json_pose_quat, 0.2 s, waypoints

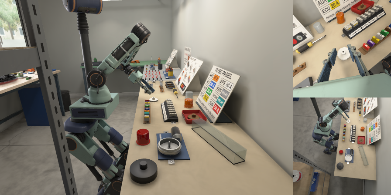R 319 248 878, 73 -24 -64, -32 -95 -1, 46. Camera 436 -971 1239, -11 94 -32, 99 11 -3
{"arm": {"position": [0.319, 0.248, 0.878], "rotation": [0.065, 0.893, -0.149, 0.420], "gripper": 0.046}}

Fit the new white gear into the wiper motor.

{"arm": {"position": [0.329, 0.246, 0.863], "rotation": [0.066, 0.893, -0.149, 0.420]}}
